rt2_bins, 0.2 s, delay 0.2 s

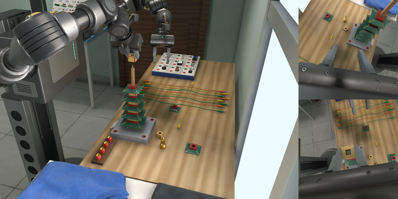R 448 8 378, -1 63 -78, 100 2 0, 30. L 519 199 288, 12 -62 -78, -98 -19 0, 51. Base. Camera 803 -933 762, -25 82 -51, 96 29 1

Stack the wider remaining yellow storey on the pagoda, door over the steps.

0 128 128 118 127 130 126 254 128 128 128 128 128 128 137 128 128 128
